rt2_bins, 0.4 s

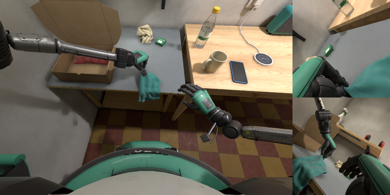R 375 -176 71, 58 40 -71, 58 40 71, 60, tips 15 9 124, 21 84 125, 4 85 125, -12 85 121, -28 87 109. L 577 21 49, 21 -1 -98, -76 62 -17, 0, tips 13 -40 125, 21 -50 125, 4 -51 126, -13 -47 121, -28 -49 109. Base. Head 0 55. Camera 129 0 542, 46 0 -89, 0 -100 0

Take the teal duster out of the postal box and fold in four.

0 128 128 128 128 128 128 96 128 128 128 128 128 128 128 128 128 128 128 128 128 128 128 130 129 126 128 128 126 255 128 128 128 128 128 128 128 128 128 128 128 128 128 128 128 128 128 128 128 128
